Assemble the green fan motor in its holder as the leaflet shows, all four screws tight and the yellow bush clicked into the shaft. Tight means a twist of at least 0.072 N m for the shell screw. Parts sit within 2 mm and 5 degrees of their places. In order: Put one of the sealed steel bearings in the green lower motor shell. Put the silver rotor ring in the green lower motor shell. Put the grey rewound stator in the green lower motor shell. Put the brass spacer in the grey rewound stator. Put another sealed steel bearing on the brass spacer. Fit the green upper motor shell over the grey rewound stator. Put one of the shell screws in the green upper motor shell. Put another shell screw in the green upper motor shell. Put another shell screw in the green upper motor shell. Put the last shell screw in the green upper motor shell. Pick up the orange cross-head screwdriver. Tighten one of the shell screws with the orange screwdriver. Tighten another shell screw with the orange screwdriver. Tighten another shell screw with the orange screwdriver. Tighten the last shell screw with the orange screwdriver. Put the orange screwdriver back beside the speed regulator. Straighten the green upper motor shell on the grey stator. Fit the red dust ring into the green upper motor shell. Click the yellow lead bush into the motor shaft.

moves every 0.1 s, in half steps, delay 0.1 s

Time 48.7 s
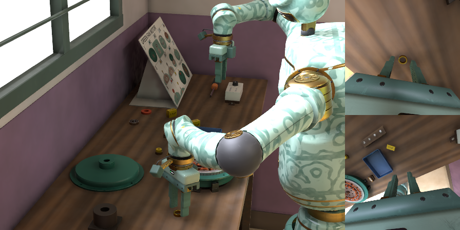C522 R543658719500600499545500589026e599605766 L507700575500600499446501584043e535627511

hold
hold
hold
L501500501500500500470
hold
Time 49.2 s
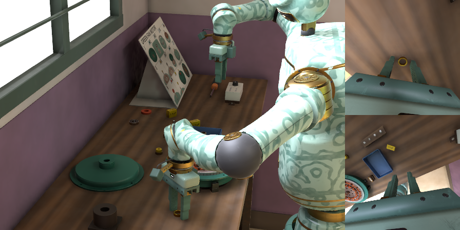C522 R543658719500600499545500589026e599605766 L507702575500600500446500584043e535628511

hold
hold
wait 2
L500472500
L502444504
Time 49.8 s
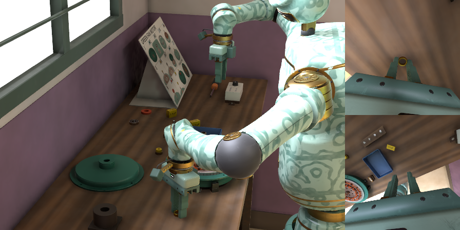C522 R543658719500600499545500589026e599605766 L507702575500600500446500584023e535628511

L513422530500504503500
L523410561499508504500
L530408583499520507500
L532416593498530511500
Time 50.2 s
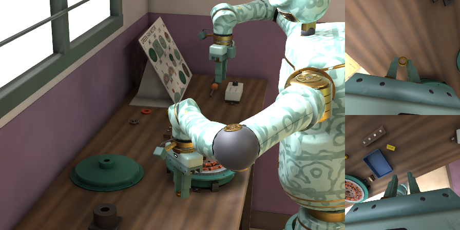C522 R543658719500600500545500589026e599605766 L509687581498600500449499586023e532623513

L536424599497532513500
L537430600498530511500
L537432603496532510500
L539434604495532512500
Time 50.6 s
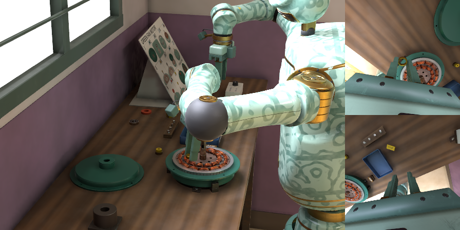C522 R543658719500600500545500589026e599605766 L516670601489599499468498595023e517613530

L539440604495534512500
L537448597497532513500
L529466576498520509500
L521484551
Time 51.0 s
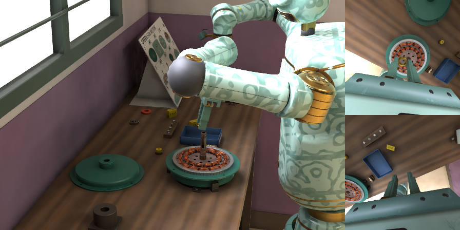C522 R543658719500600500545500589026e599605766 L523658622480598498492500600023e510598556

L510496528
L503500511
hold
L501498499500502500500
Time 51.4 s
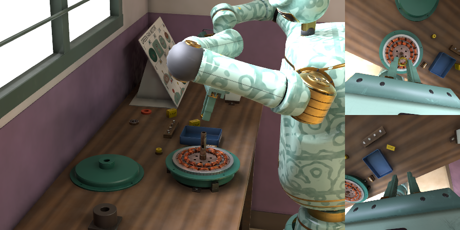C522 R543658719500600500545500589026e599605766 L526656630478598498495501600023e509595565

L501498499
hold
hold
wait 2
L503518500
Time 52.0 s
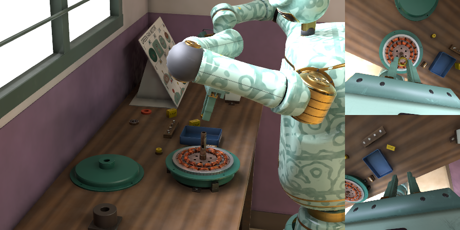C522 R543658719500600499545500589026e599605766 L526656630479598498496501600023e509595565

L503536500500500503500e491530510
L503544500
L503540500
L504532498
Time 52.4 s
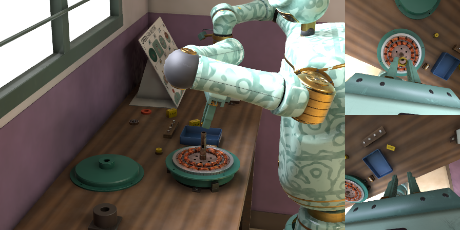C522 R543658719500600499545500589026e599605766 L526663630477597498496501600023e508600566

L501524499
L497514500
L494504500
L496500499
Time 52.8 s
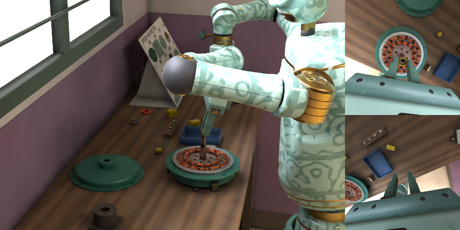C522 R543658719500600499545500589026e599605766 L526668630477597498496501600023e507604567

hold
L499502499501500493500
L500506500500500482500
L501508499500500473500
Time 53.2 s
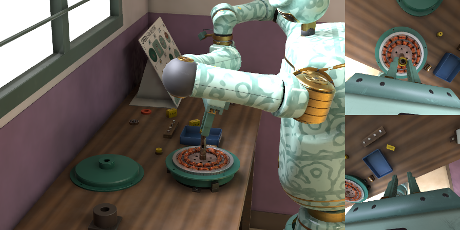C522 R544658719500600499545500589026e599605766 L526668630481598499496501600023e507605566

L503510500501500472500
L503506500502500480500
hold
hold
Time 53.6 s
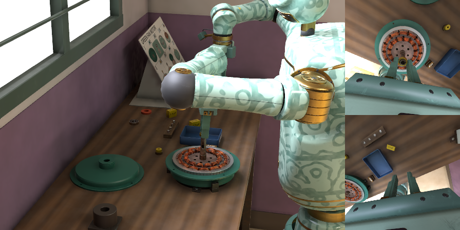C522 R543658719500600499545500589026e599605766 L526670630498600500496500600023e506610561

L500522500e497524500
L500544500e496542502
L501558499e497548503
L501558499e500546503
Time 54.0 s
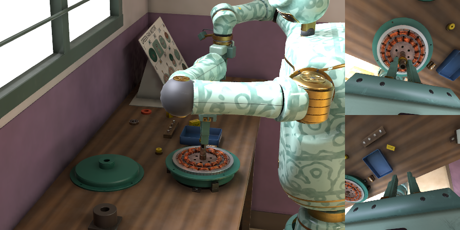C522 R543658719500600499545500589026e599605766 L526676630498600500496500600023e506615561

L501546499e502538504
L501528499e501524501
L500514500e500512500
L500506500e500506503
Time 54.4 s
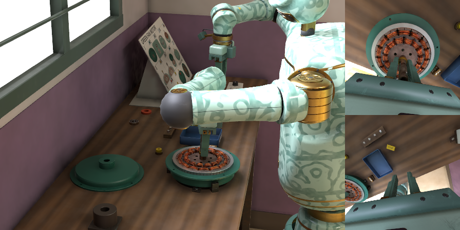C522 R543658719500600499545500589026e599605766 L526684630498600500496500600023e506623561

Le501504501
hold
hold
hold
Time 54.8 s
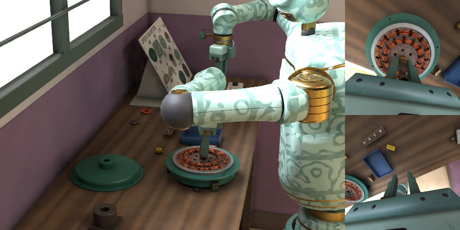C522 R543658719500600499545500589026e599605766 L526684630498600500496500600023e506623561

R469510505500506500503 L500504500500500500515
R437522508500514500507 L500498500
R407532511500520500500 L500474500
R393538515501522501505 L500444500
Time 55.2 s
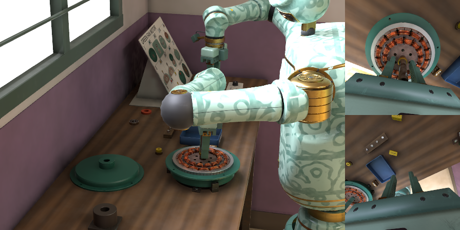C522 R535661720501600499551500586033e594604765 L526684630498600500496500600038e506623561

R385540515500524503500 L501422499
R382540515500524503504 L501414499e504434496
R381542517500526503500 L500426500e506446500
R381542517500526503506 L498448490e506466490
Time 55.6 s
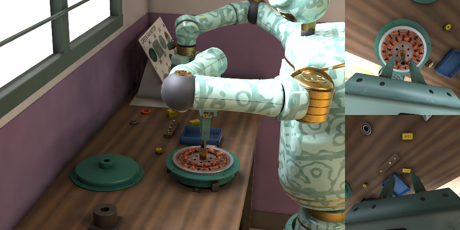C522 R511670723501600500565500576042e575605759 L526668629497600500496500600038e506611561

R382542515500526503500 L485466444499498499500e515480438
R383544514500528503505 L472476393e530496382
R389546511501528501500 L467484369e545510356
R397546513503524503500 L467490372499500499500e557518363
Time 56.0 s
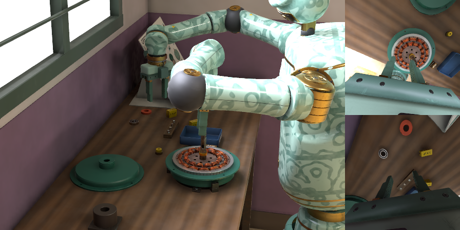C522 R486680726501600499579500562053e556610747 L522661615498600500495500600038e510607548

R423542512502514504500 L469492376
R452534508502506504500 L469492376
R478518504 L469492376499500499500
R490506502 L469492376497500497500
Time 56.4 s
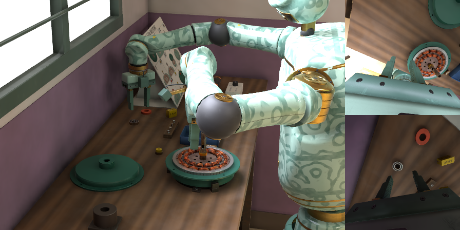C522 R472688727501600500584500554053e543618733 L516660589498600501496499600038e525611520

L470494374
L469494376
L469494376499500499500
L469494379
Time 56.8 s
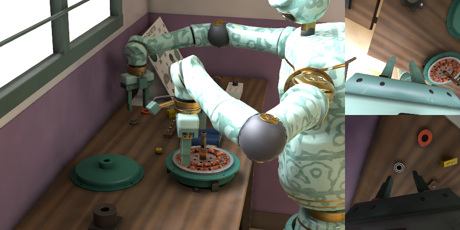C522 R471688727500600500584500554053e542619731 L509658563499600501496499600038e545615504

L474496394
L479496415
L489498450
L495500482497500500500
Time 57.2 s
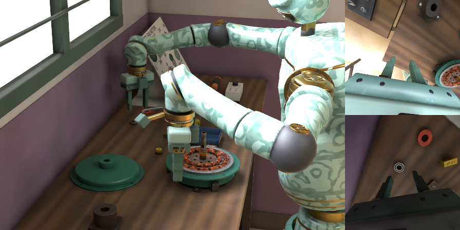C522 R471688727500600500584500554053e542619731 L505657543499600501496499600038e558618498

hold
L500498500
hold
hold
hold
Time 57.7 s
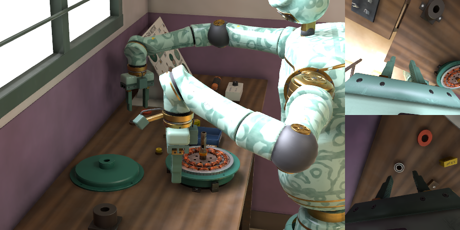C522 R471688727500600500584500554053e542619731 L504657542499600500496500600038e559618498

R489520503
R479540505
R485554502
R494554500
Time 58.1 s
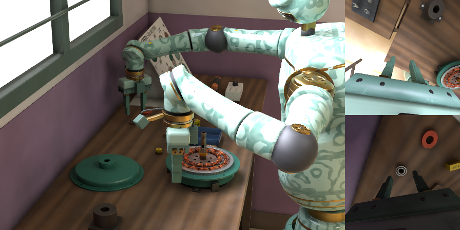C522 R468694728500600500584500554053e540623727 L504657542499600500496500600038e559618498

R500546500
R500534500
R500518500
R501508501
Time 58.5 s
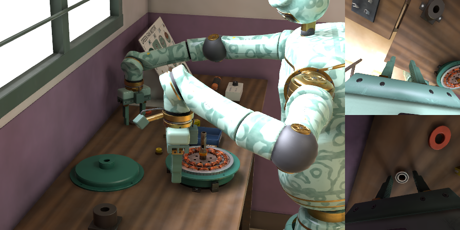C522 R468703728500600500584500554053e538629722 L504657542499600500496500600038e559618498

hold
hold
R500502500500500500471
hold
hold
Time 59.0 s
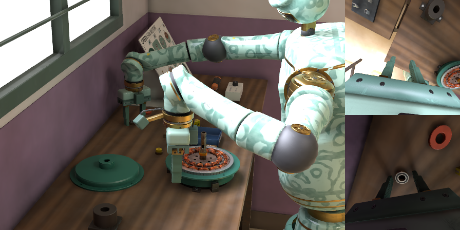C522 R468703728500600500584500554039e538630722 L504657542499600500496500600038e559618498

hold
hold
hold
R500476500
R503446497
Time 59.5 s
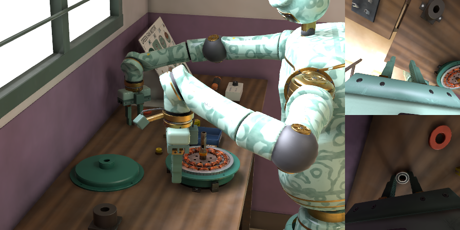C522 R468703728500600500584500554033e538630722 L504657542499600500496500600038e559618498

R516416476
R532406449499496501500
R545412425497472503500
R554428409496448504500
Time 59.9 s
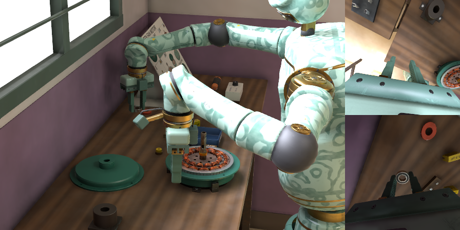C522 R472686721498600500582501557033e542618731 L504657542499600500496500600038e559618498

R558444399496442504500
R560452393498444506500
R562462392499446504500
R562466392499448504500
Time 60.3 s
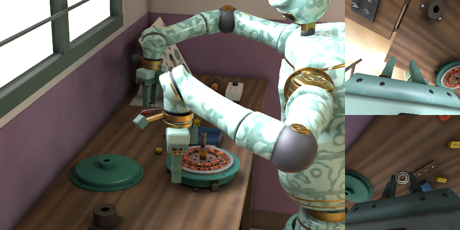C522 R485674700494600497553506585033e549608739 L504657542499600500496500600038e559618498

R563466390499450507500
R563466390499452507500
R563466390500452506500
R563468387502450507500
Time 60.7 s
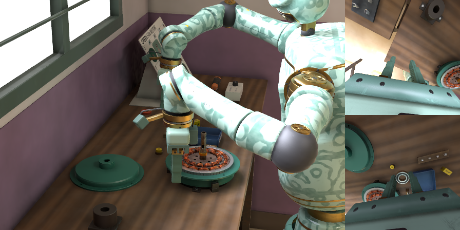C522 R498668678490599494520507598033e549603738 L504657542499600500496500600038e559618498

R561468389502450507500
R564468389500448508500
R564468389502446510500
R563470390503444511500
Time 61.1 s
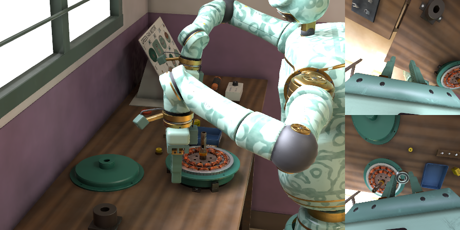C522 R512661655486599492482506598033e545597729 L504657542499600500496500600038e559618498

R559474395505446510500
R554480403505450510500
R542492425502468507500
R530502452
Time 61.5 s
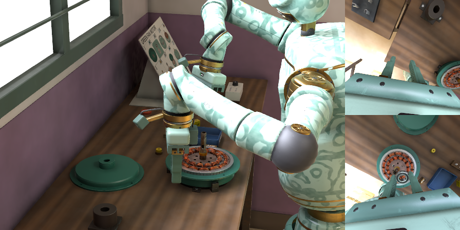C522 R524656635482598490448500585033e540591713 L504657542499600500496500600038e559618498

R515504474
R506502490
hold
hold
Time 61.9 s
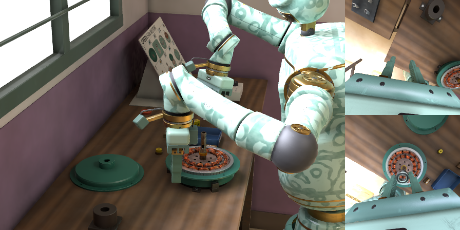C522 R527657630482598489446500584033e538591707 L504657542499600500496500600038e559618498

hold
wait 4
R497516500
R496534502499500501500
R495542503
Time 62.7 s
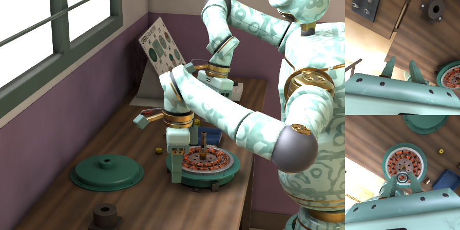C522 R526659630482598489446500584033e538591707 L504657542499600500496500600038e559618498

R496536502497498503500
R497530500
R500520500
R499512499
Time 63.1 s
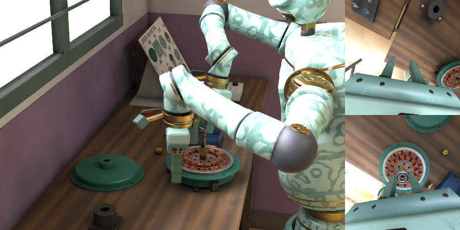C522 R525667630481597487445500584033e536596708 L504657542499600500496500600038e559618498

R497504497
R494500498
R497500497501502499500
R499502499504502493500
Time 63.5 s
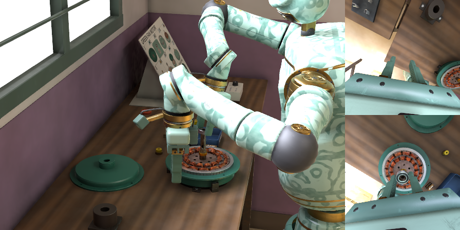C522 R525668630481597487445500584033e536597707 L504657542499600500496500600038e559618498

R500504500510500485500
R501508501514498478500
R503508500516500476500
R503506500509500484500
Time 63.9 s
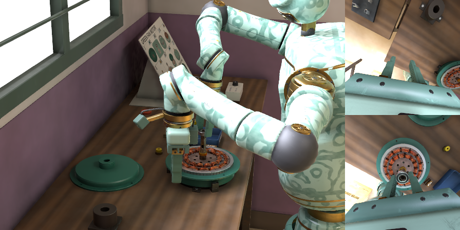C522 R525669630494600496446500584033e535597703 L504657542499600500496500600038e559618498

hold
hold
hold
hold
R500520500
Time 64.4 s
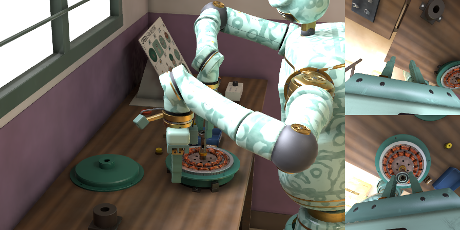C522 R525670630498600498446501584033e534598701 L504657542499600500496500600038e559618498

R500540500
R500550500
R500548500
R500540500
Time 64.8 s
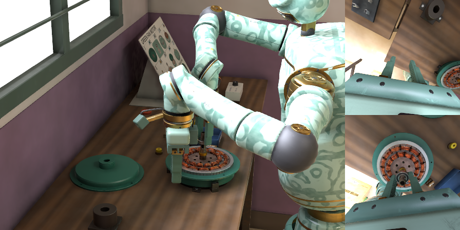C522 R525677630498600498446501584033e533602700 L504657542499600500496500600038e559618498

R500526500
R500512500
R500504500
hold
